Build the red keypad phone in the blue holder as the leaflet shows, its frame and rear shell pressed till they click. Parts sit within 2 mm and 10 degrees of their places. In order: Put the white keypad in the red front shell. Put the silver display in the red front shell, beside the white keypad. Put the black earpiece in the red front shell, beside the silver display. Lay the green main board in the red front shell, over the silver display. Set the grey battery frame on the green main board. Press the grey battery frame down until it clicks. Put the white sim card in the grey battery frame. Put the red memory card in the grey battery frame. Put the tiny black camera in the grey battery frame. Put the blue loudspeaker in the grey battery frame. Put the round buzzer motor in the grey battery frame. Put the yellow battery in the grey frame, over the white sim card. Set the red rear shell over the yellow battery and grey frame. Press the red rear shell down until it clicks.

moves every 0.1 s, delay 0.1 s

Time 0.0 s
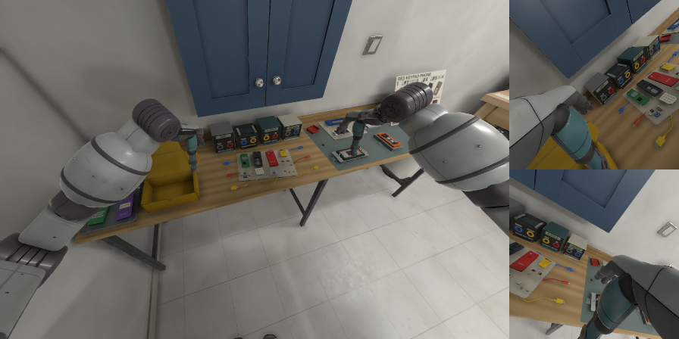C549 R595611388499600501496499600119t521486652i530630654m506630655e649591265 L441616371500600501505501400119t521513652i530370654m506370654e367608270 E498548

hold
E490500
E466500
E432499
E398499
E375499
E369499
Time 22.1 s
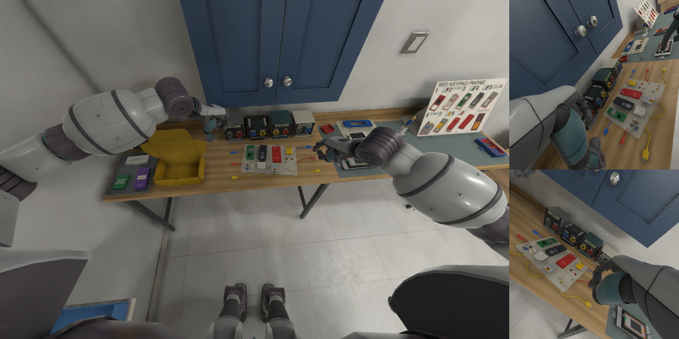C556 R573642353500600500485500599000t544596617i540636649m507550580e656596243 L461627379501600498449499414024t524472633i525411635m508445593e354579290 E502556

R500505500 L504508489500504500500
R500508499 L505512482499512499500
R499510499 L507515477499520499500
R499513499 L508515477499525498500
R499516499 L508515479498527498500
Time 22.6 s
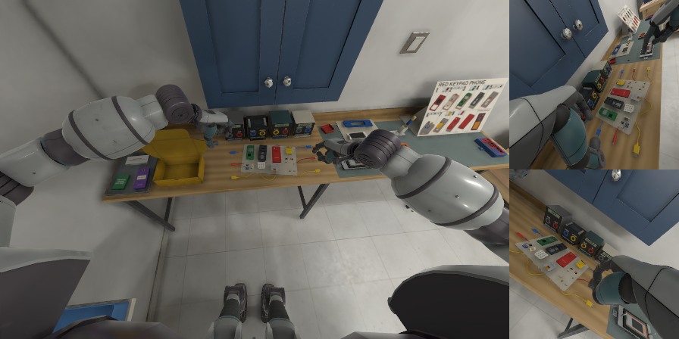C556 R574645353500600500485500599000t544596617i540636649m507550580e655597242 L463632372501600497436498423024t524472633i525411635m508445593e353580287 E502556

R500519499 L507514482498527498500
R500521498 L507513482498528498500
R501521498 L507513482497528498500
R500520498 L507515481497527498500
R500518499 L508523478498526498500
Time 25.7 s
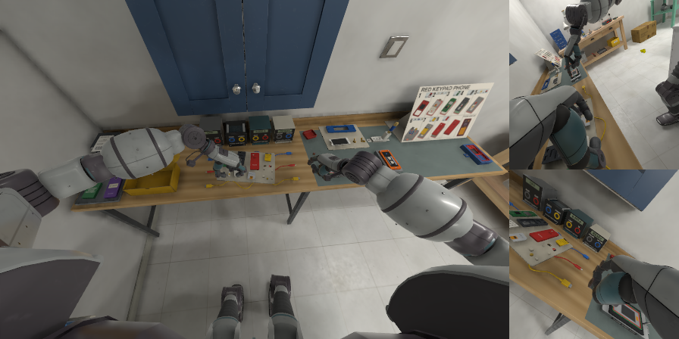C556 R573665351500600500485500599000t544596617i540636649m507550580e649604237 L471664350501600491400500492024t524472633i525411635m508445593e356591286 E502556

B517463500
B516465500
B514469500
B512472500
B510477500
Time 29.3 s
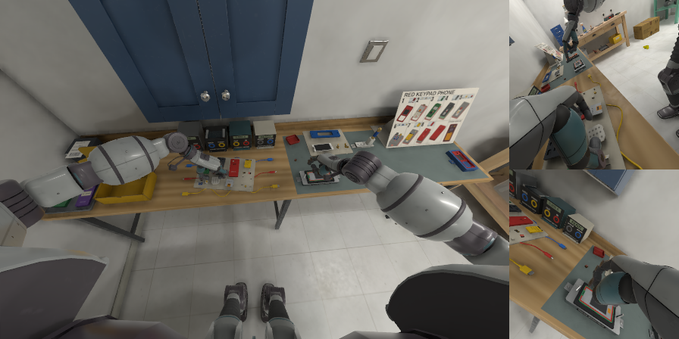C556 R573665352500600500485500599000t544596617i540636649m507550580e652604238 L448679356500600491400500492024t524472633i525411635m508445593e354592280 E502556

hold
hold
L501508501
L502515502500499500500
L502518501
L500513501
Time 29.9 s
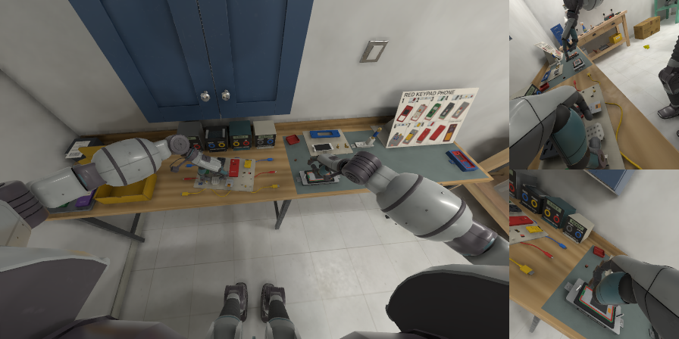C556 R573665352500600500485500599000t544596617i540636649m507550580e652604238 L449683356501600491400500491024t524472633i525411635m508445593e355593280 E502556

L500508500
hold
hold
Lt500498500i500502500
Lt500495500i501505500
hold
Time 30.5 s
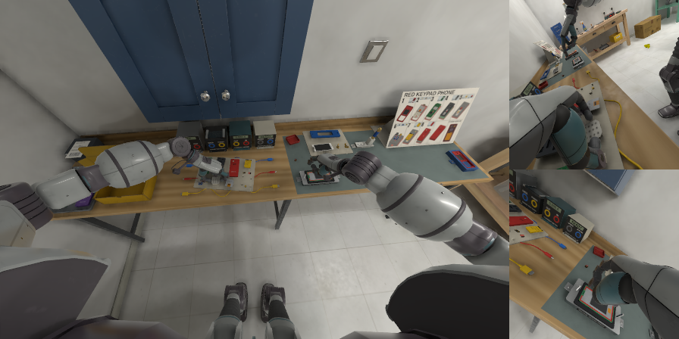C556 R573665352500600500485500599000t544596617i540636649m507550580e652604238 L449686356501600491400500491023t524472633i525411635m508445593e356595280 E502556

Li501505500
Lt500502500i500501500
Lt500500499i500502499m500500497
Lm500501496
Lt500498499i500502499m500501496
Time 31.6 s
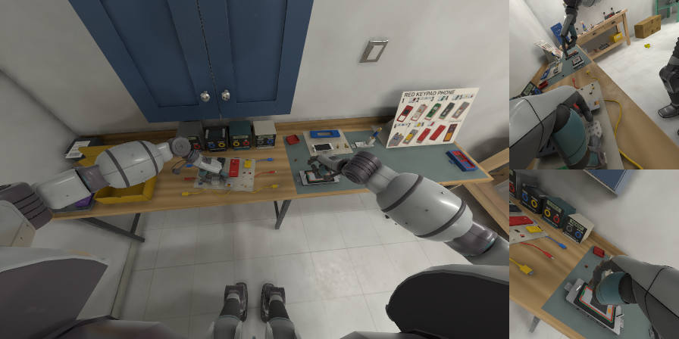C556 R573665352500600500485500599000t544596617i540636649m507550580e652604238 L449686356501600491400500491019t524469633i525415635m508445586e356595280 E502556

L502485500
L509475500
L519471499
L534474499500499500500e506496514
L547480499500498500500
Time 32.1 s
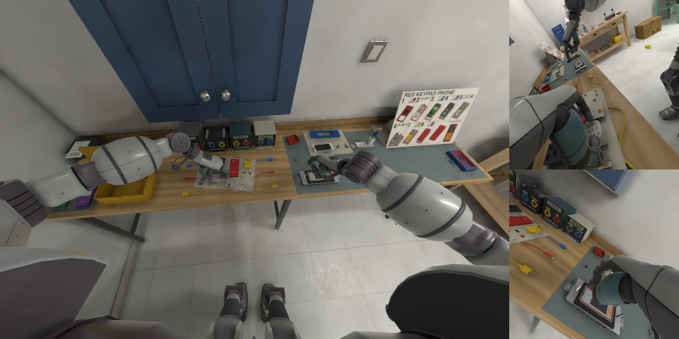C556 R573665352500600500485500599000t544596617i540636649m507550580e652604238 L453677356501600491400500491019t524469633i525415635m508445585e355592281 E502556

L555485498499497500500
L554485499500496500500
L551487499500496499500
L546489499500496499500
L538490499e518505517
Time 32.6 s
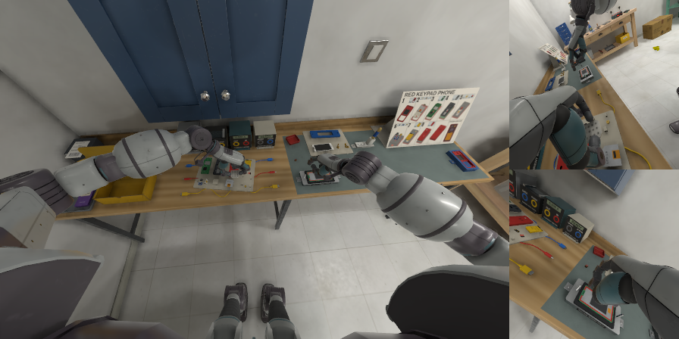C556 R573665351500600500485500599000t544596617i540636649m507550580e652604237 L478669355501600491401500485019t524469633i525415635m508445585e364596291 E502556

L530492499
L521494500
L514497499
L506499499
hold
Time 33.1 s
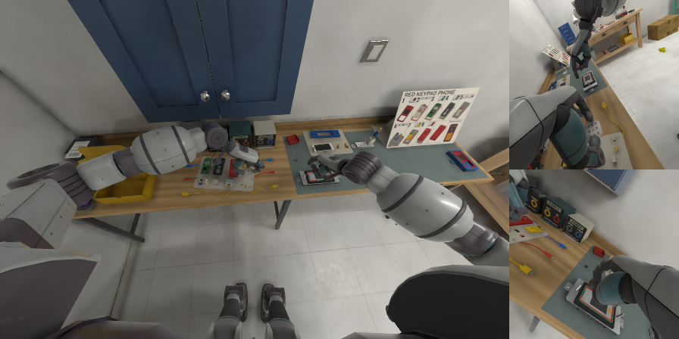C556 R573665351500600500485500599000t544596617i540636649m507550580e652604237 L492665355501600491401500483019t524469633i525415635m508445585e371598297 E502556

L500500500
hold
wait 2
B500499500
B500497500
B501495500
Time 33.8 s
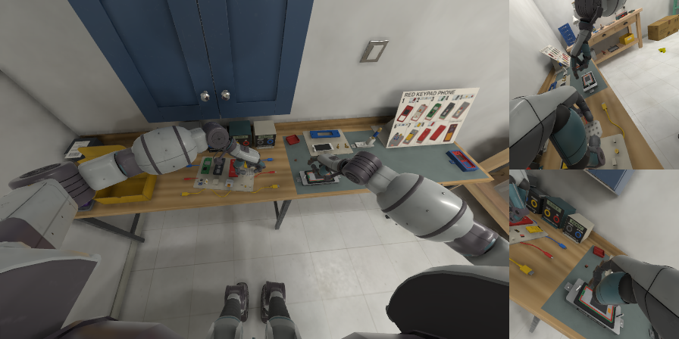C556 R573665351500600500485500599000t544596617i540636649m507550580e652604237 L493665355502600491401500483019t524469633i525415635m508445585e372598298 E502556

B501493500
B502492500
B502490500
B502489500
B502487500
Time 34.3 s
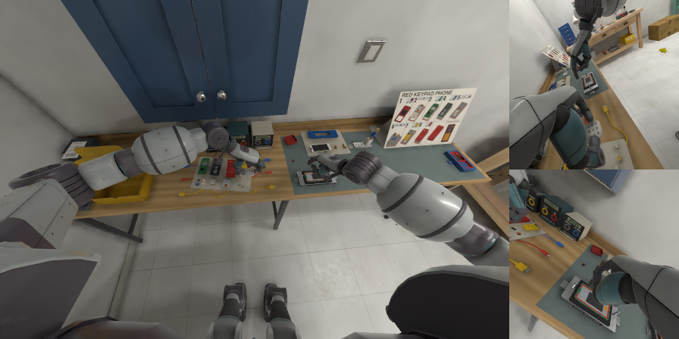C556 R573665351500600500485500599000t544596617i540636649m507550580e651604237 L493665355502600491401500483019t524469633i525415635m508445585e371598297 E502556

B502486500
B503484500
B503482500
B503481500
B503479500
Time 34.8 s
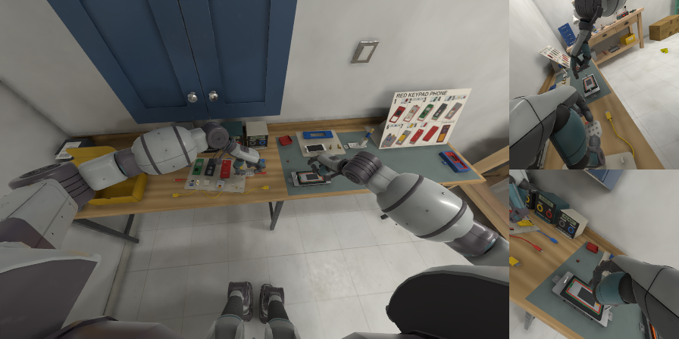C556 R573665351500600500485500599000t544596617i540636649m507550580e651604237 L493665355502600491401500483019t524469633i525415635m508445585e371598297 E502556

B504478500
B504476500
B504475500
B504474500
B505473500
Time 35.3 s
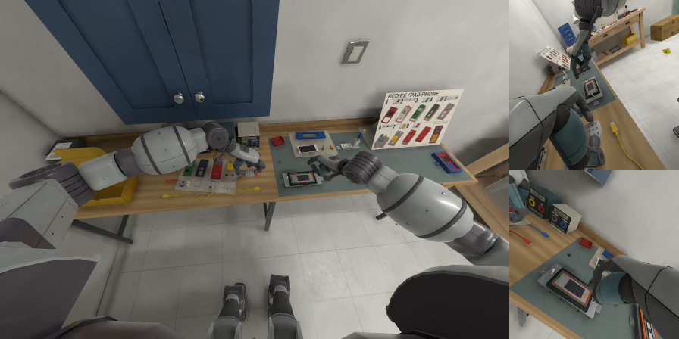C556 R573665351500600500485500599000t544596617i540636649m507550580e650604237 L493665355502600491401500483019t524469633i525415635m508445585e371598297 E502556

B505471500
B505470500
B505468500
B505467500
B505466500
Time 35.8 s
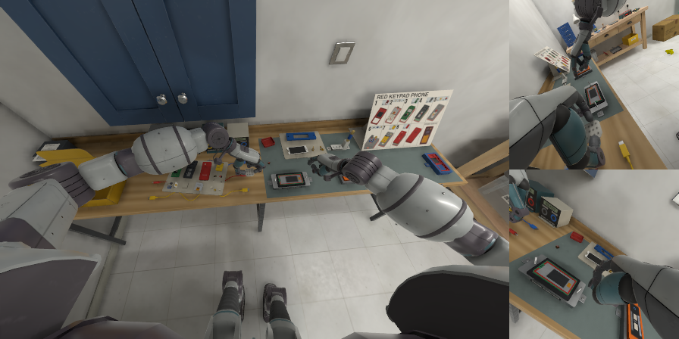C556 R573665351500600500485500599000t544596617i540636649m507550580e650604237 L493665355502600491401500483019t524469633i525415635m508445585e370598297 E502556

B506466500
B506465500
B506463500
B506462500
B507461500
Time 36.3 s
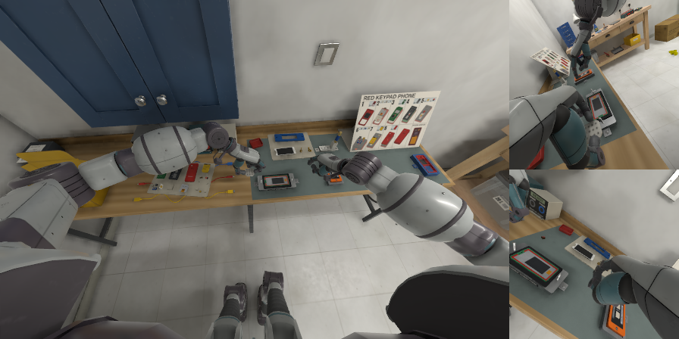C556 R574665351500600500485500599000t544596617i540636649m507550580e650604237 L493665355502600491401500483019t524469633i525415635m508445585e370598297 E502556

B507461500
B507460500
L500500500500499500500 B506459500
B507459500
B507458500
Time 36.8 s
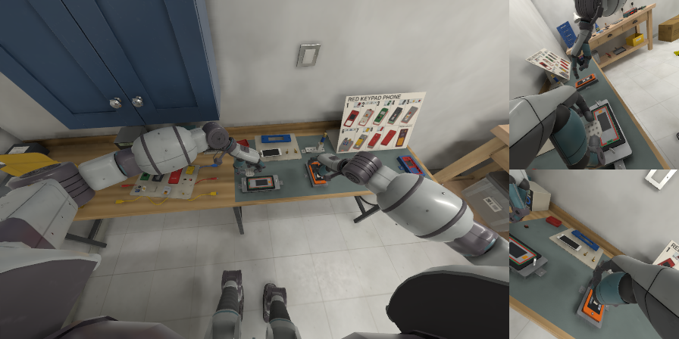C557 R573665351500600500485500599000t544596617i540636649m507550580e650604237 L493665355502600491402500482019t524469633i525415635m508445585e370598297 E502556

B507458500
B507457500
B507457500
B507456500
L500500500 B507456500
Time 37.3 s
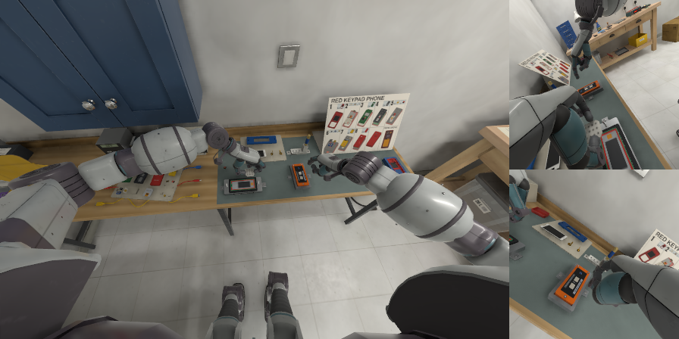C556 R573665351500600500485500599000t544596617i540636649m507550580e650604237 L493665355502600491402500482019t524469633i525415635m508445585e370598297 E502556

B507456500
B508456500
B508456500
B507455500
B507455500
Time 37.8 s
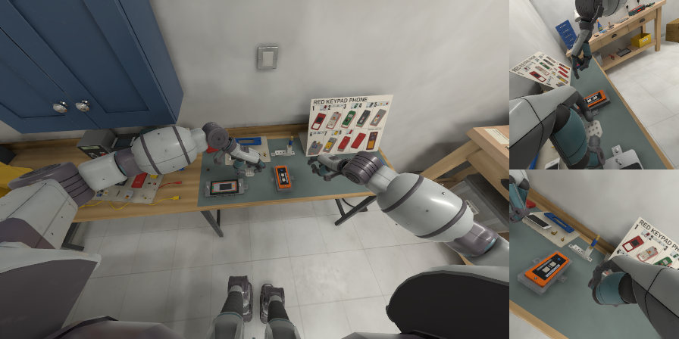C556 R573665351500600500485500599000t544596617i540636649m507550580e650604237 L493665355502600491402500482019t524469633i525415635m508445585e369598297 E502556

B507456500
B508456500
B507456500
B507456501
B507457500
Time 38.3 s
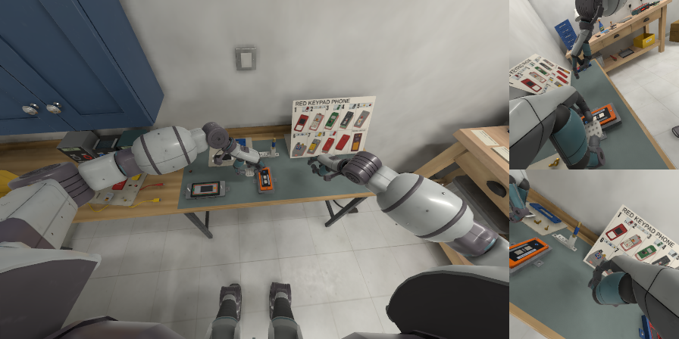C556 R573665351500600500485500599000t544596617i540636649m507550580e650604237 L493665355502600491402500482019t524469633i525415635m508445585e370598297 E502556

B507458500
B507458500
B507458500
B507459500
B507460500
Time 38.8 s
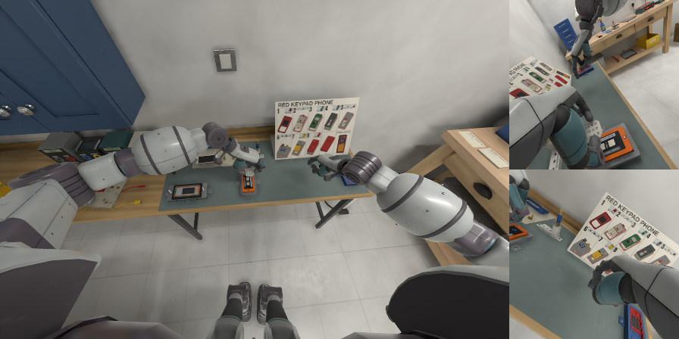C556 R573665351500600500485500599000t544596617i540636649m507550580e650604237 L493665355502600491402500482019t524469633i525415635m508445585e370598297 E502556

B507460500
B506461500
B506462500
B506463500
B506464500
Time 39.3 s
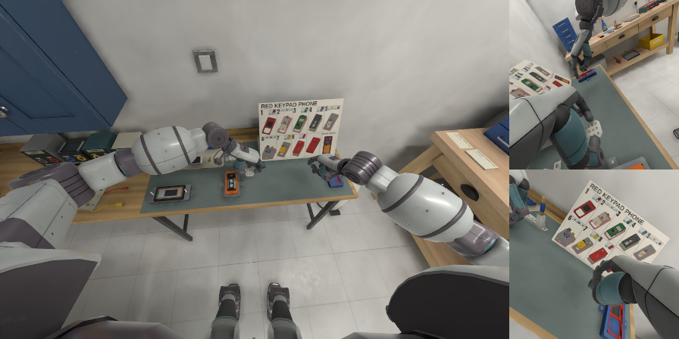C556 R573665351500600500485500599000t544596617i540636649m507550580e650604237 L493665355502600491402500482019t524469633i525415635m508445585e370598297 E502556

B506465500
B506465500
B506466500
B505468500
B505470500
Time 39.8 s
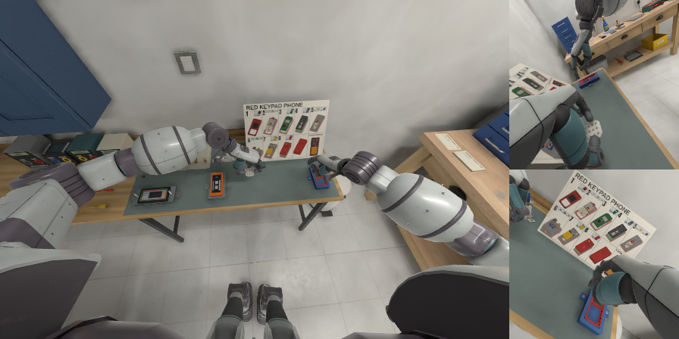C556 R573665351500600500485500599000t544596617i540636649m507550580e650604237 L493665355502600491402500482019t524469633i525415635m508445585e370598297 E502556

B505471500
B505471500
B504473500
B504474500
B504476500
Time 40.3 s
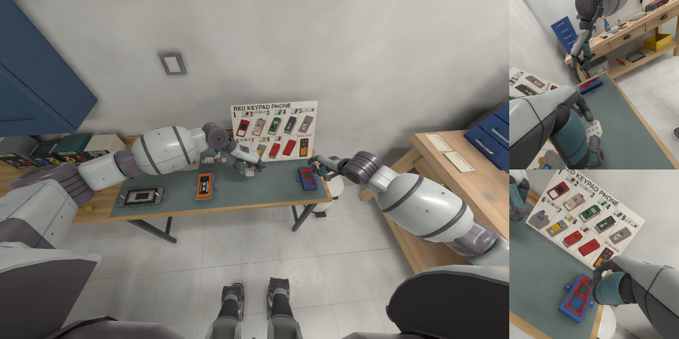C556 R573665351500600500485500599000t544596617i540636649m507550580e650604237 L493665355502600491402500482019t524469633i525415635m508445585e370598297 E502556

B504477500
B504479500
B503480500
B503481500
B503483500
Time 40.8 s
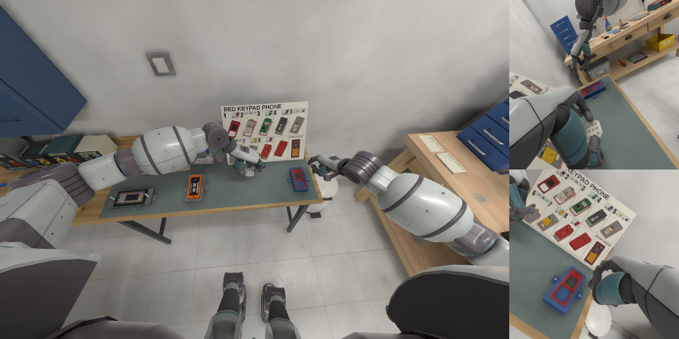C557 R573665351500600500485500599000t544596617i540636649m507550580e651604237 L493665355502600491402500482019t524469633i525415635m508445585e371598297 E502556

B503484500
B502486500
B502488500
B502490500
B501491500
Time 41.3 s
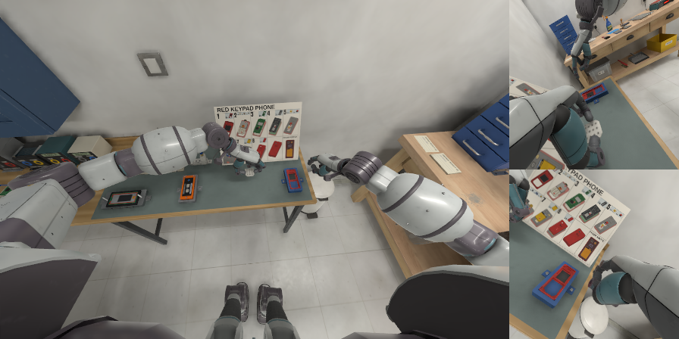C556 R573665351500600500485500599000t544596617i540636649m507550580e651604237 L493665355502600491402500482019t524469633i525415635m508445585e371598297 E502556

B501493500
B501494500
B501496500
hold
hold
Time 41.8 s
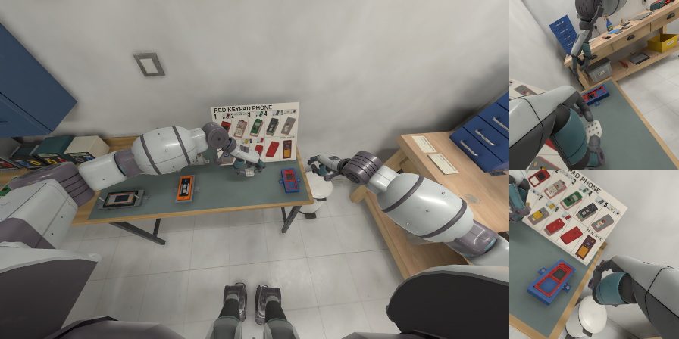C556 R573665351500600500485500599000t544596617i540636649m507550580e651604237 L493665355502600491402500482019t524469633i525415635m508445585e371598297 E502556

hold
L507501499
L517503498
L531506497
L541508497
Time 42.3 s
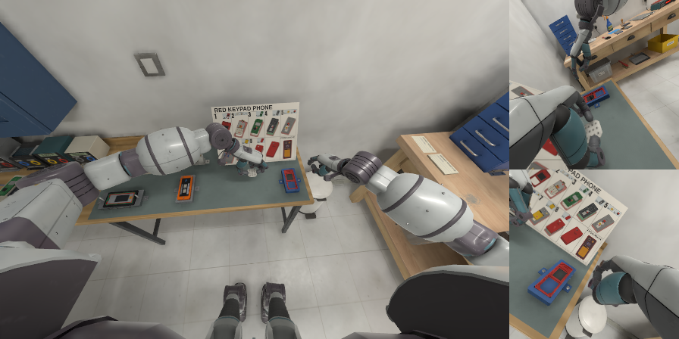C556 R573665351500600500485500599000t544596617i540636649m507550580e652604237 L497666355502600491402500482019t524469633i525415635m508445585e374599299 E502556

L551510496500501500500
L556511495
L559511494501502500500e546515520
L558511495e546513518
L555510496
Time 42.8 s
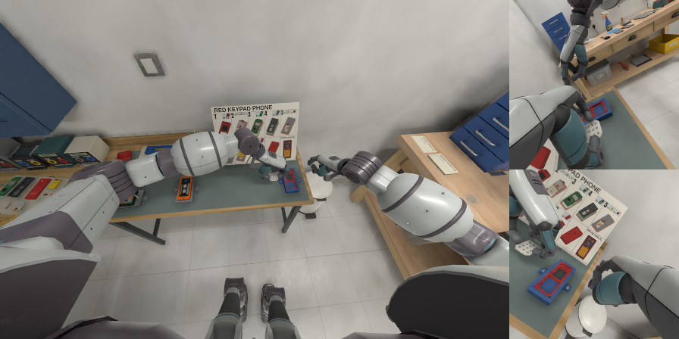C556 R573665351500600500485500599000t544596617i540636649m507550580e652604237 L524671352501600491401500484019t524469633i525415635m508445585e393607307 E502556

L550511495
L538515496
L526519497
L512519498
L504514499
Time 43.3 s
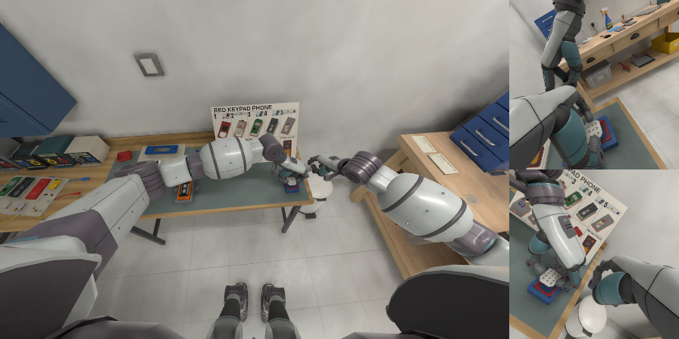C556 R573665351500600500485500599000t544596617i540636649m507550580e651604237 L544679351501600491401500484019t524469633i525415635m508445585e412613312 E502556

L499507501
hold
L500501500500501500500
hold
L500500500
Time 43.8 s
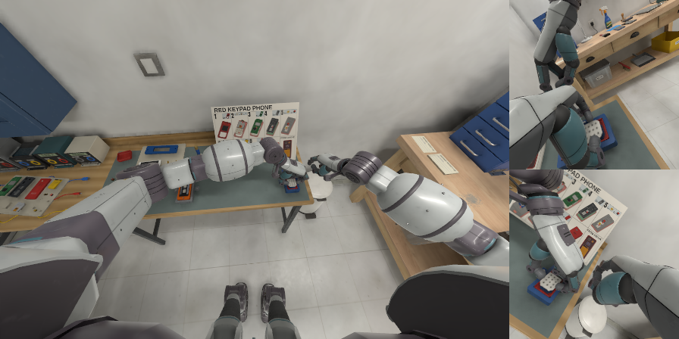C556 R573665351500600500485500599000t544596617i540636649m507550580e652604237 L544681351501600491401500485019t524469633i525415635m508445585e414615311 E502556

hold
hold
hold
L500503499
L500505498499500500500
L500506498
